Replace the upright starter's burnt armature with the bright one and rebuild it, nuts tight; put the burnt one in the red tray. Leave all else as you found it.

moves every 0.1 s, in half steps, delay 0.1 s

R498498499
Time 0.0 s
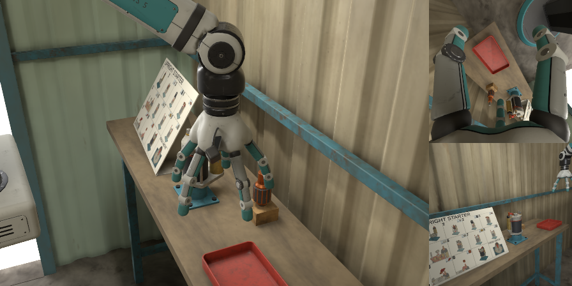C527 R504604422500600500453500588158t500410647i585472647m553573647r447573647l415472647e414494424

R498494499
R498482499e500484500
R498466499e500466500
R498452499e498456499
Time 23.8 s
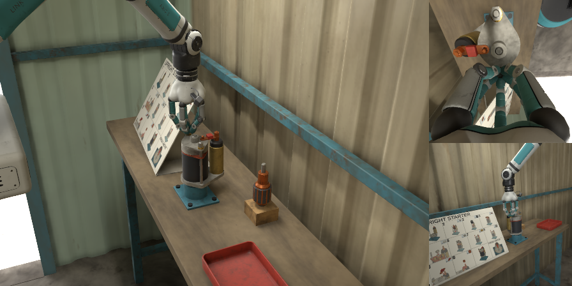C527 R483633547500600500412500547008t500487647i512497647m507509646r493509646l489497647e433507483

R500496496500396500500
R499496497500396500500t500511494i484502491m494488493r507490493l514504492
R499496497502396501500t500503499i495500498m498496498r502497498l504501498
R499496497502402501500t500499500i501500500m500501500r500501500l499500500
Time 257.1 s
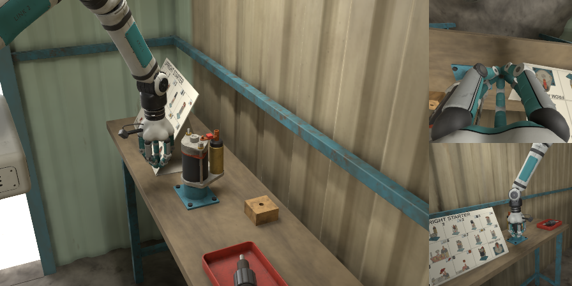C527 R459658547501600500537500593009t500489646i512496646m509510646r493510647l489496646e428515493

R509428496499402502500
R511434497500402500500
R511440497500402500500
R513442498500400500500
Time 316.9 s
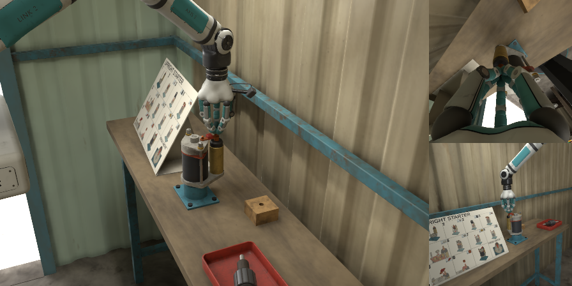C527 R503631543500600500402500479004t500492647i510498648m506507646r494511649l491498647e443514481

R498516496500606500500
R498516496500606500500t500507496i488501494m494493495r507488492l511501494
R498516496502606501500i487501493m493492494r507487492l512502493
R498516496501606503500t500508495i486502492m492491493r508486491l513502492
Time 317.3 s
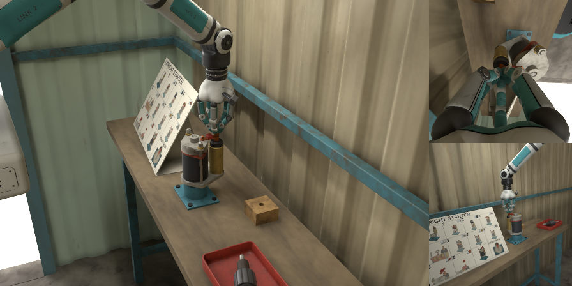C527 R503631543501600500417501555003t500493647i510499647m506507646r494511648l491499647e443514481

R498516496499606502500t500509495i485503491m492490493r509485490l514502492
R499516497500606500500t500510494i484503490m491489492r509484489l515503491
R499516497500606500500t500511494i482503489m491488491r510484488l517503490
R499516497502606501500t500511493i481504488m490487490r511483487l518503489
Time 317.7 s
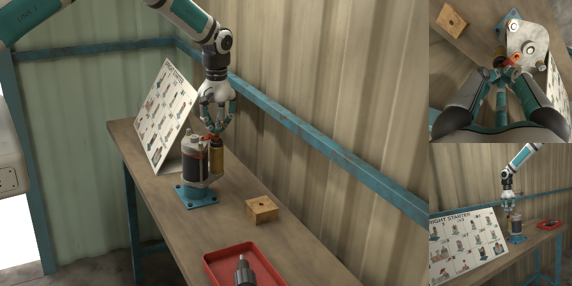C527 R503631543501600500481500598002t500493646i509499647m505506646r494510648l491499646e443514481

R499516497502606501500t500512492i480504487m490486489r511482486l519504488
R499516497500606500500t500513492i479505486m489485488r512481486l520504487
R498516496499606502500t500514491i478506485m489485487r513480484l521505486
R498516496502606501500t500515491i477506484m488484486l522505485
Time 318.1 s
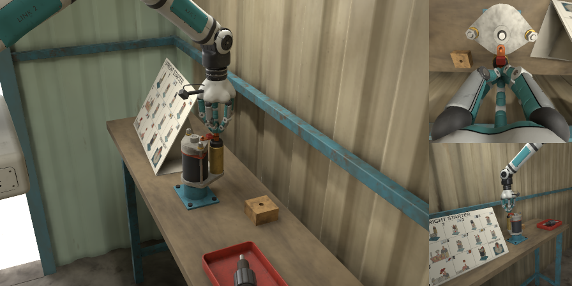C527 R503631543501600500557500582001t500493646i509498647m504506646r494510648l491499646e443514481

R498516496500606500500m488483486
R498516496500606500500
R498516496502606501500
R498516496502606501500r514480483
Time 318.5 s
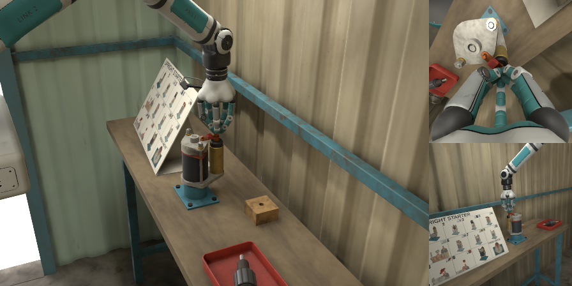C527 R503631543500600500598500518001t500493646i509498647m504507646r494510648l491499646e443514481

R499516497500608500500
R499516497500608500500
R499516497500606500500
R499516497500606500500
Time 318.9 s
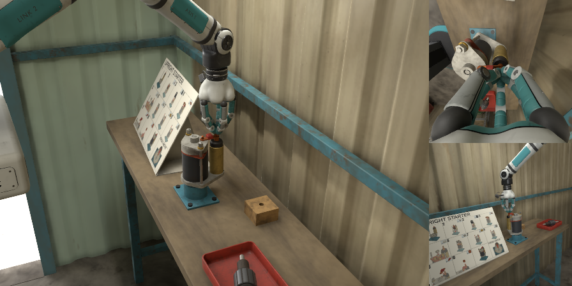C527 R503631543500600500581500441001t500493646i509498647m504507646r494510648l491499646e443514481

R499516497500606500500
R499516497500606500500
R499516497500606500500
R499516497500606500500t500513492i479506486m490485488r513481485l520504487
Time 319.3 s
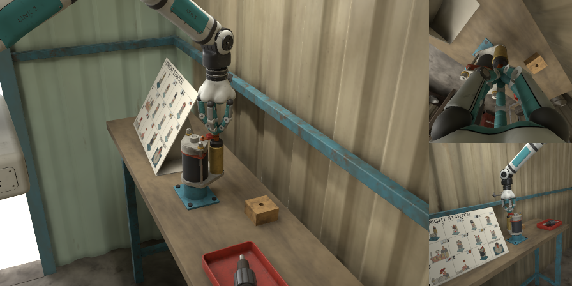C527 R503631543500600500515500401001t500493646i509498647m504507646r494510648l491499646e443515481

R499516497500606500500t500503496i490502492m496494494r506491491l509501493
R499512497500590500500t500490499i505497498m505505499r497502497l495496498
R499504497500550500500t500485501i511495499m508510501r494507499l489494500
R499496497500498500500m508510502r494506500l489494502
